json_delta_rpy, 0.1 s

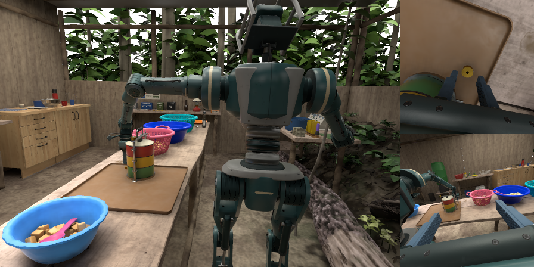R 411 -180 436, 2 100 -7, 100 -1 8, 110. L 221 681 53, 0 0 -100, 100 10 0, 39. Base. Camera -921 152 459, 97 11 -20, 11 -99 2

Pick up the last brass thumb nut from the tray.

{"left": {"position": {"x": -0.1, "y": 0.0, "z": -9.4}}}
